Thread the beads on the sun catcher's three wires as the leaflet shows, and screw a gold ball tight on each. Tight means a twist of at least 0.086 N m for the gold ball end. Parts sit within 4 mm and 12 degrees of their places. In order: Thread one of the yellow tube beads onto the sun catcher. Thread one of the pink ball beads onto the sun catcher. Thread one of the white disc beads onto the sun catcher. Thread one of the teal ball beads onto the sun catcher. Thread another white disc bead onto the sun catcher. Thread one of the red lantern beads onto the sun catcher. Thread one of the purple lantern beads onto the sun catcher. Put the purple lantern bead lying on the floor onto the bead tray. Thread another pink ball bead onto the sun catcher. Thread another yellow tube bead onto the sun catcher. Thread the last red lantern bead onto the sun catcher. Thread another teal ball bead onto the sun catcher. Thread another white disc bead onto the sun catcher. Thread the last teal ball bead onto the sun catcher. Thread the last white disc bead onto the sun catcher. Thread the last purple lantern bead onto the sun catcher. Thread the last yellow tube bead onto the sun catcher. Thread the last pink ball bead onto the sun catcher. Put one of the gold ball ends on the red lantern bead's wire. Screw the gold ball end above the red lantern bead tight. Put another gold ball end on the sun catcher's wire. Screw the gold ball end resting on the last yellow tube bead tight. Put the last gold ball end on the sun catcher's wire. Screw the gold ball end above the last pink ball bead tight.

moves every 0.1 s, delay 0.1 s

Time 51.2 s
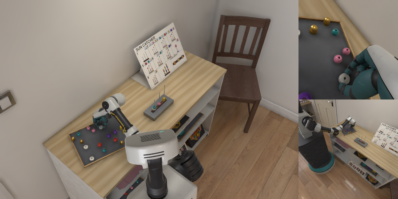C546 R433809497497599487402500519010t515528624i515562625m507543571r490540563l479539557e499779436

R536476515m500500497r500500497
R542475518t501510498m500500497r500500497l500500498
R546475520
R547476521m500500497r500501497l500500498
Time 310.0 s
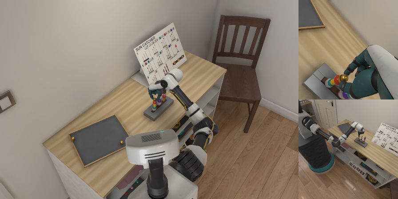C546 R511781525500600500410500544007t515531625i515560626m506544570r490540562l479540557e571761452

Rt489502500i510498500
Rt487506500i511494500
Rt491508500i507493500
Rt499509499i502492499
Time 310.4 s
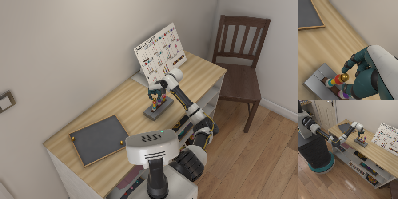C546 R511781525500600500410500544007t506530625i525561626m506544570r490540562l479540557e571761452

Rt506510499i496491498
Rt509510499i494490497
Rt508504500i495493498
Rt508504499
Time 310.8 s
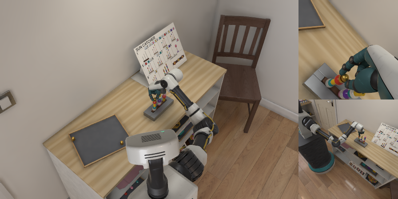C546 R511781525500600500410500544000t505539625i527555626m506544570r490540562l479540557e571761452

Rt509504499i497494497
Rt509505498i496493497
Rt510506498i496493497
Rt510507498i495493497
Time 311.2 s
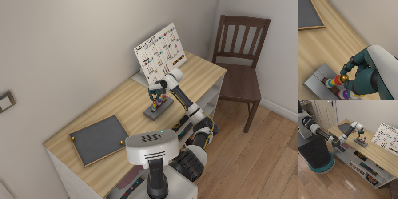C546 R511781525500600500410500544000t507536625i524556626m506544570r490540562l479540557e571761452

Rt511508498i496492497
Rt510509497i496492497
Rt509510497
Rt505509497i499493497
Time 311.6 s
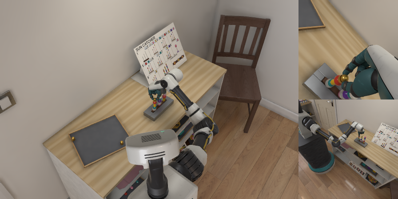C546 R511781525500600500410500544003t511533625i518558626m506544570r490540562l479540557e571761452

Rt504502499i500499499
Rt503496500i499505500
Rt503496500i499506500
Ri500505500
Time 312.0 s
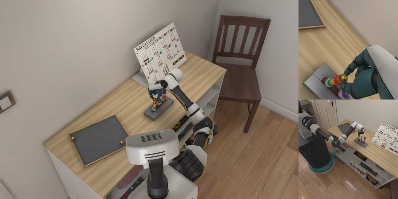C546 R511781525500600500410500544006t514531625i516559626m506544570r490540562l479540557e571761452

Rt500498500
Rt499499500
Rt499500500
Rt500501500m500500501r500500501l500500501
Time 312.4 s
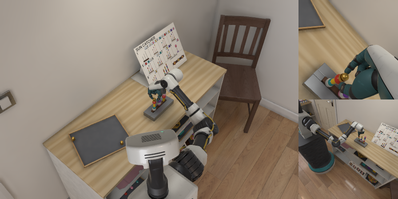C546 R511781525500600500410500544011t516528625i516564626m506544570r490540562l479540557e571761452

Rt500501500i499500500m500500502r500500502l500500502
Ri499501500l500499502
Rm500500502l500500501
Rt499495500i500508501m500500503r500500501
Rt499483502i501515502m499503523
Rt500468501i503530501m497524545r500500501l500500501
Rt501466498i504528499m497549548r500500501
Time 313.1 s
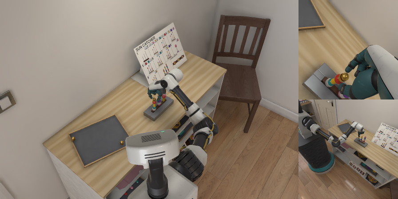C546 R511781525500600500410500544019t515524625i515572627m506544578r490540565l479540558e571761452

Rt501475496i506520498m499558529r500500501
Rt500487497i506513497m503541509
hold
Rm502506499
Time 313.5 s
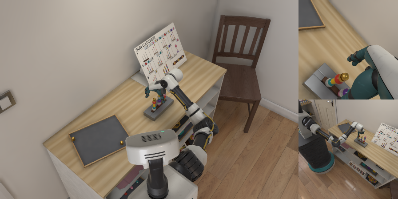C546 R511781525500600500410500544095t515490624i521600626m504600626r490540566l478539559e571761452

hold
Rt500506501i501493500m500494499
Rt500517502i500488501m500488500
Rt500516501i500488500m500488500
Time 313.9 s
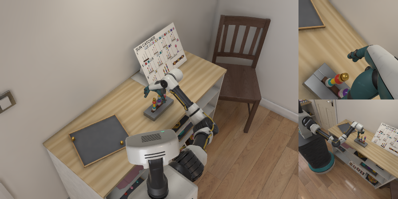C546 R511781525500600500410500544096t515489623i523603625m506604625r490540566l478539559e571761452

Rt500512500i500489500m500487500
Rt500510500i500489500m500488500
Rt500514500i500488500m500488500
Rt500513500i500489500m500488500
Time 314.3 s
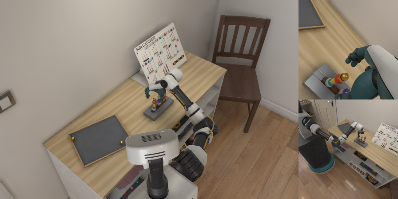C546 R511781525500600500410500544066t515506624i524587626m506588625r490540566l478539559e571761452

Rt500510500i500488500m500488500
Rt500509500i500488500m500488500
Rt500509500i500492500m500489500
Rt500503500i500494500m500495500
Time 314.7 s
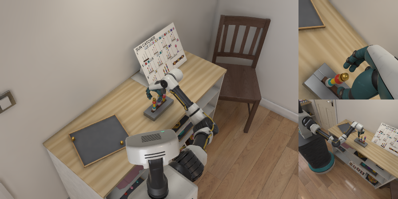C546 R511781525500600500410500544037t515520625i524572626m506573625r490540566l478539559e571761452

Rt500504500m500496500
Rt500502499i500497499
Rt500508498i500496499m500496499r500500498l501500498
R500498499500499500500t500503500i500498500m500499500r499500500l501500500
